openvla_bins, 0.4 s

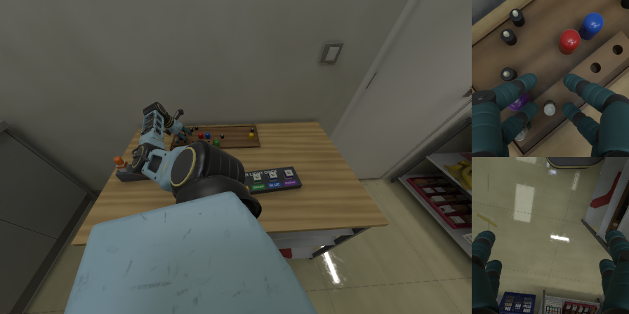R 396 348 146, 0 68 73, -27 -71 65, 112, tips 19 -66 131, 19 66 131, -19 66 131, -19 -66 131. L -275 -119 859, 29 31 91, 80 43 -41, 26, tips 19 21 131, 19 -22 131, -19 -22 131, -19 22 131. Base. Head 74 47. Camera 618, 0 -68 -74

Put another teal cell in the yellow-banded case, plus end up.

128 128 128 128 128 128 255 128 128 128 128 128 128 128 128 128 128 128 128 128 128 128 128 128 128 46 128 124 128 128 132 128 128 133 128 128 124 128 128 128 128 128 128
